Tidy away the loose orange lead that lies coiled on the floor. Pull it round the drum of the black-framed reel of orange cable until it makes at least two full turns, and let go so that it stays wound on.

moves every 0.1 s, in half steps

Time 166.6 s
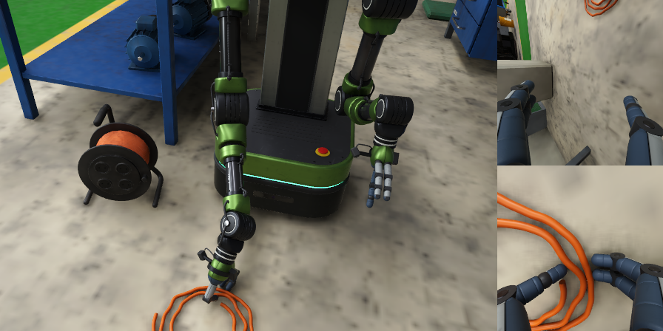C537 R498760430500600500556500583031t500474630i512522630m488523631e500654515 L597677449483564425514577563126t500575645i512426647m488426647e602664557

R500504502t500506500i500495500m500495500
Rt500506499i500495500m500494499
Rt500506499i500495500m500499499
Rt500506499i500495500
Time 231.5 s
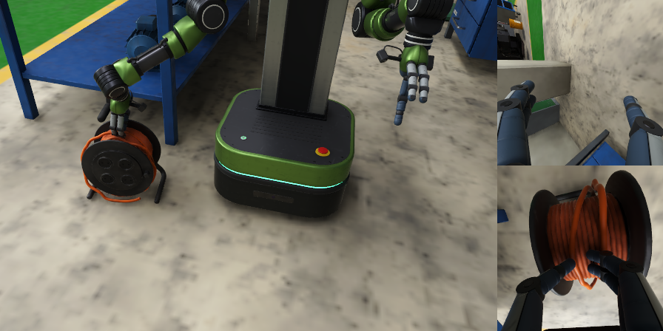C537 R410696544490599505486504401016t500485644i512517646m488518647e479597555 L597609449483564425514577563126t500575645i512426647m488426647e602596557

Rt500488504
Rt500487504
Rt500486504
hold
R504506504t500492503m500499500
R502494502t500500501i500498500m500497499
R506482499502500502500t500498501m500498500
R520478500505502513500t500501500i500498499m500497499
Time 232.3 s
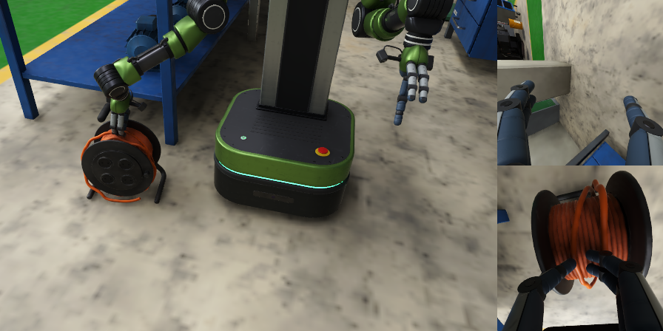C537 R410695544490599506486504401013t500485645i512516646m488516646e480597555 L597609449483564425514577563126t500575645i512426647m488426647e602596557

R538480500509506525500t500497501i500499500m500500501
R552490504512510536500t500499500m500501500
R556500505513512540500m500501500
R542504505510508531500
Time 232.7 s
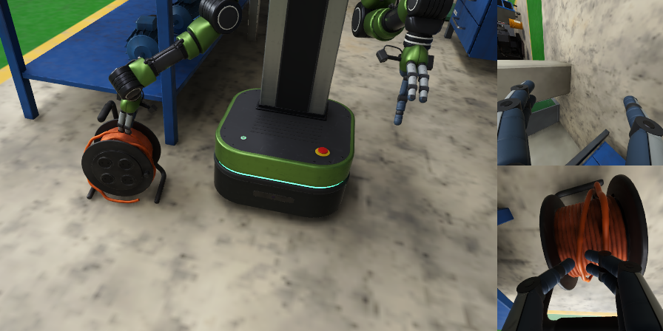C537 R416693544475596512481507402015t500483645i512515646m488516647e490598559 L597609449483564425514577563126t500575645i512426647m488426647e602596557

hold
R510500501501502508500
R502500500
hold
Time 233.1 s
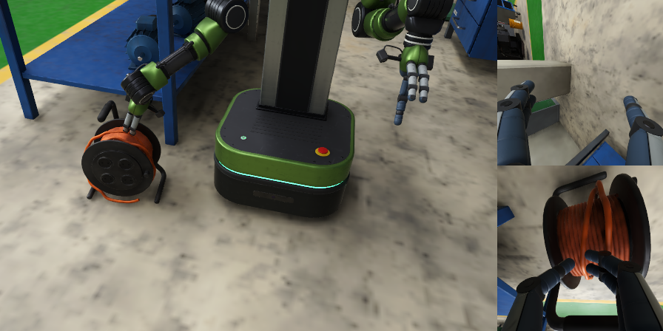C537 R419693544468594515479508403015t500483645i512515646m488516646e494599561 L597609449483564425514577563126t500575645i512426647m488426647e602596557

hold
hold
hold
R492504501496500496500
R484508502493498491500
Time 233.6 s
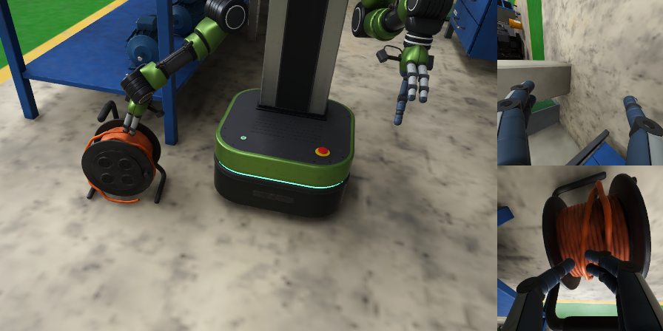C537 R418694544469594514479507403015t500483645i512515646m488516646e493599561 L597609449483564425514577563126t500575645i512426647m488426647e602596557

R477510503489498489500
R477510503489498489500
R483508504491498491500
hold
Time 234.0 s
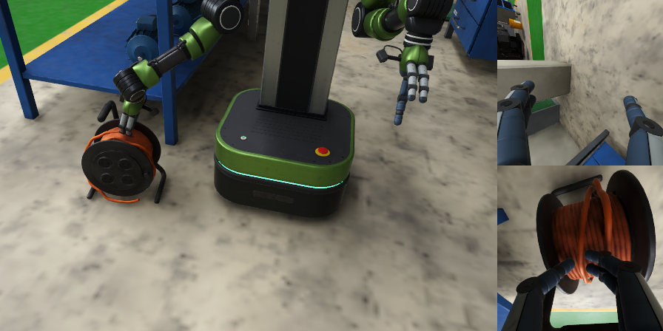C537 R415695545474596509480504402015t500483645i512515646m488516646e490598560 L597609449483564425514577563126t500575645i512426647m488426647e602596557

hold
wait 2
R500500500
R498504500
R498508500
